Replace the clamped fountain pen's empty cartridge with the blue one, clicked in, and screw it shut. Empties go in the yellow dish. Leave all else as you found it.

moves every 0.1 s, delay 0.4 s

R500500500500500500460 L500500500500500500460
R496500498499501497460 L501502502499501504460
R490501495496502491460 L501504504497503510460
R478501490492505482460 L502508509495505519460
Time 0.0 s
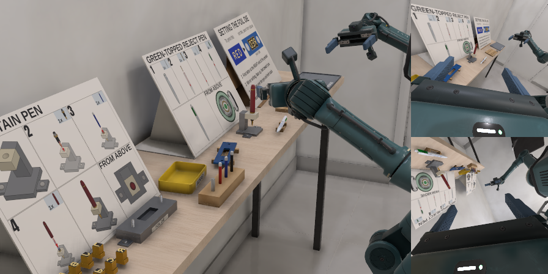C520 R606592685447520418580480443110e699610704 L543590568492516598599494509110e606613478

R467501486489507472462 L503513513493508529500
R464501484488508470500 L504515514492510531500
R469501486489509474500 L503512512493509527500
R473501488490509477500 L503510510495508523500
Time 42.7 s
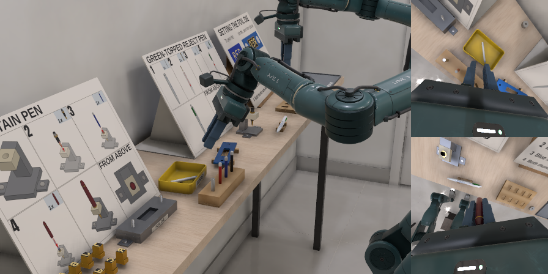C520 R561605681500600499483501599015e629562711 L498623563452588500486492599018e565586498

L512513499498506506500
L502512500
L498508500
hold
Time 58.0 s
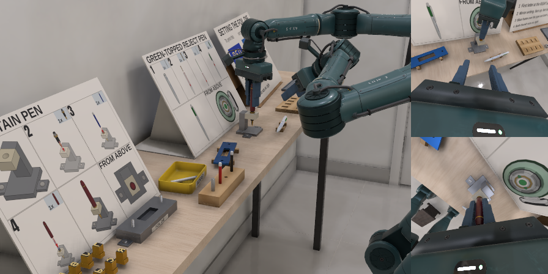C520 R534628657500600500439501579015e604572686 L555613628453564560578500562045e556592526

hold
R500500500500495500500
R500500500500475500500
R500500500500452500500
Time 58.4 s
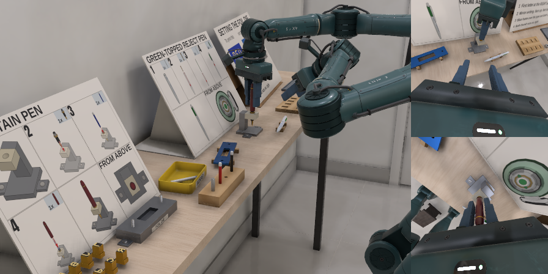C520 R534628657500600499439501579025e604572686 L555613628453564560578500562045e556592526

R500500500500440500500
R500500500500438500500
R500500500500438500500
R500500500500437500500
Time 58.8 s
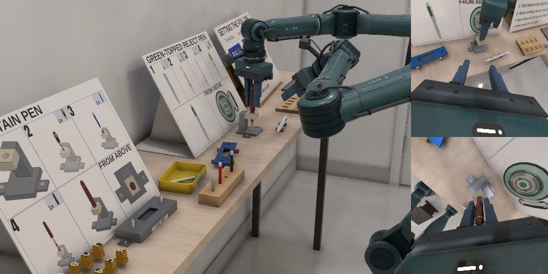C520 R534628657500600499428501570021e604572686 L555613628453564560578500562045e556592526

R500500500500437500500
R500500500500437500500
R500500500500437500500
R500500500500438500500
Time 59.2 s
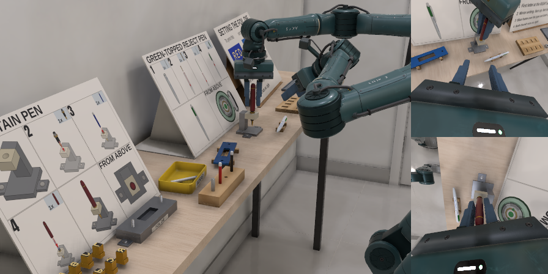C520 R534628657500600499400500490021e604572686 L555613628453564560578500562045e556592526

R500500500500438500500
R500500500500438500500
R500500500500437500500
R500500500500437500500
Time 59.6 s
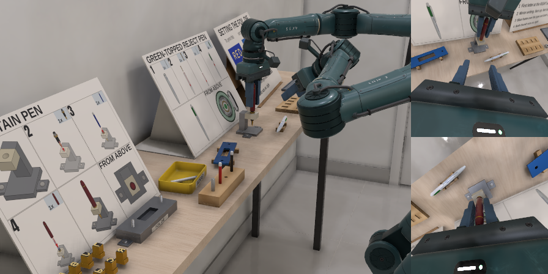C520 R534628657501600499446500416021e604572686 L555613628453564560578500562045e556592526

R500500500500437500500
R500500500500438500500
R500500500500438499500
R500500500500437499500
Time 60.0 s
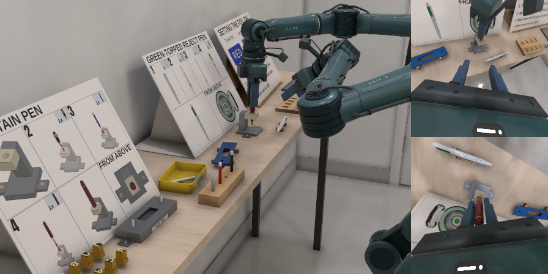C520 R534628657500600500532500405021e604572686 L555613628453564560578500562045e556592526

R500500500500437500500
R500500500499437500500
R500500500500438500500
R500500500500438500500
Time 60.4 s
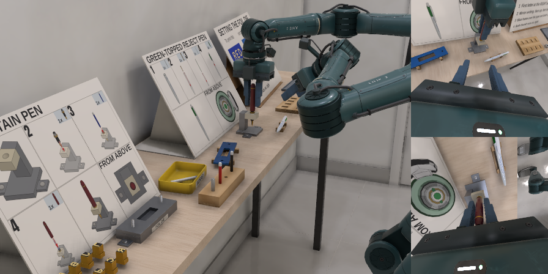C520 R534628657501600500594499466021e604572686 L555613628453564560578500562045e556592526

R500500500500437500500
R500500500500437499500
R500500500500438500500
R500500500500442500497
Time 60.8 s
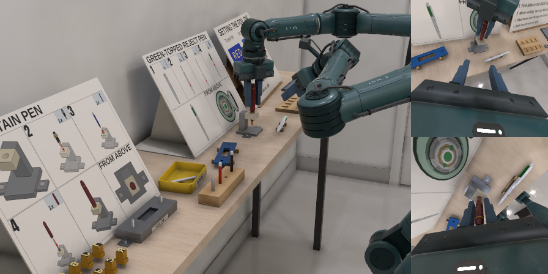C520 R534628657500600499585500553021e604572686 L555613628453564560578500562045e556592526

R500500501500462500496
hold
R500500500500497500497
R500500500500500500500
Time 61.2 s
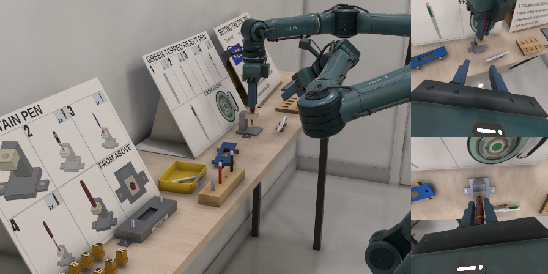C520 R534628657501600499511500599021e604572686 L555613628453564560578500562045e556592526

hold
hold
hold
R500500500500525500500
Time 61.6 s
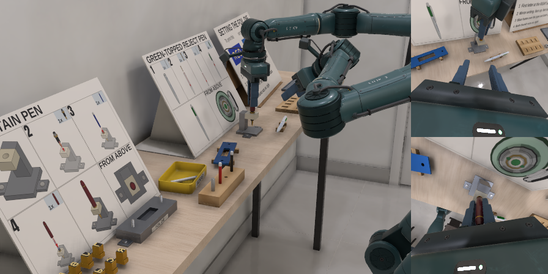C520 R534628657501600499477501597015e604572686 L555613628453564560578500562045e556592526

R500500500500550500500
R500500500500562500500
R500500500500562500500
R500500500500563500500
R500500500500563500500
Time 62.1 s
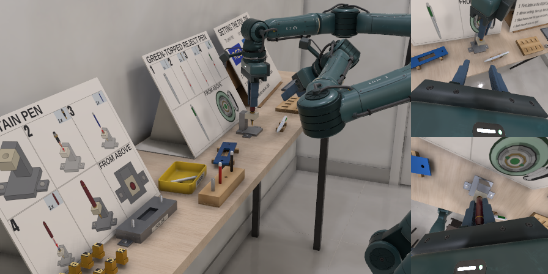C520 R534628657501600499489501599015e604572686 L555613628453564560578500562045e556592526

R500500500500563500500
R500500500500562500500
R500500500500562500500e501497501
R500500500500563500500
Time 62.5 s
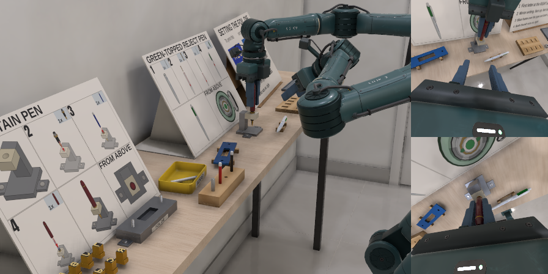C520 R534628657501600499571500571015e604572686 L555613628453564560578500562045e556592526

R500500500501563500500
R500500500501563500500
R500500500500563500500
R500500500500562500500
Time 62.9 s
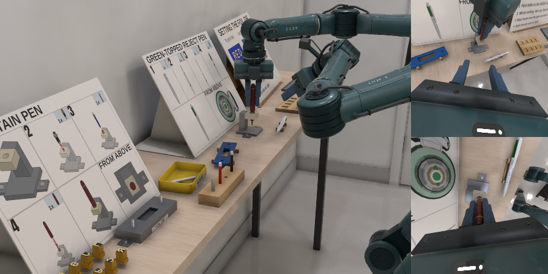C520 R534628657501600499599499489015e604572686 L555613628453564560578500562045e556592526

R500500500500562500500
R500500500500562500500
R500500500500563500500
R500500500500563500500
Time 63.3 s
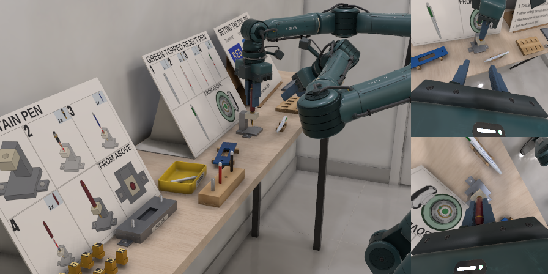C520 R534628657501600500561499421015e603571685 L555613628453564560578500562045e556592526

R500500500501563500500
R500500500501563500500
R500500500500562500500
R500500500500562500500
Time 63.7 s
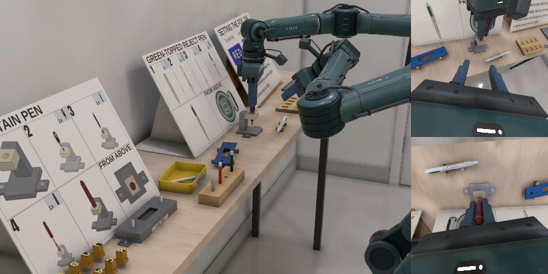C520 R534628657501600499466499406015e603572686 L555613628453564560578500562045e556593526

R500500500500563500500
R500500500500563500500
R500500500500563500500
R500500500500558500500
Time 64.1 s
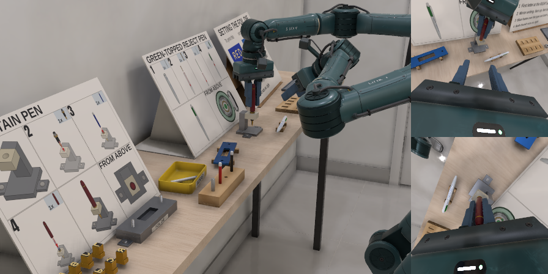C520 R534629657501600499405500468015e603572686 L555613628453564560578500562045e556593526

R500500500500537500500
R500500500500515500500
hold
hold
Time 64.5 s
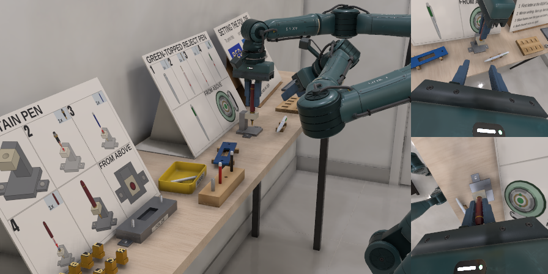C520 R534629657501600499416501555015e604572686 L555613628453564560578500562045e556593526

R500500500500500500506
hold
hold
hold
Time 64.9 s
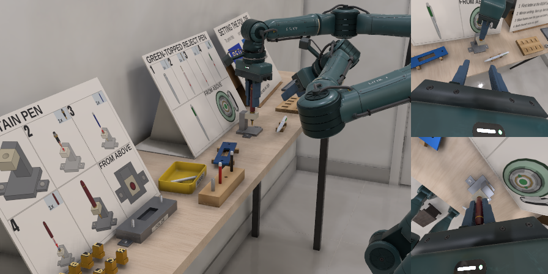C520 R534629657501600499439501579015e604572686 L555613628453564560578500562045e556593526

R500500500500495500500
R500500500500475500500
R500500500500452500500
R500500500500440500500
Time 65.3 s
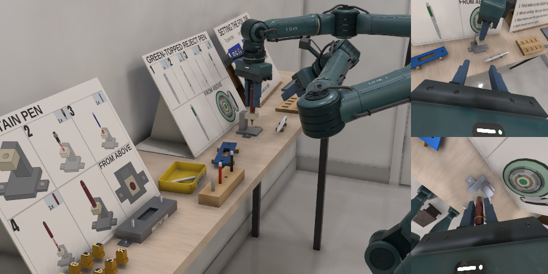C520 R534629657501600499439501579021e604572686 L555613628453564560578500562045e556593526

R500500500500438500500
R500500500500438500500
R500500500500437500500
R500500500500437500500
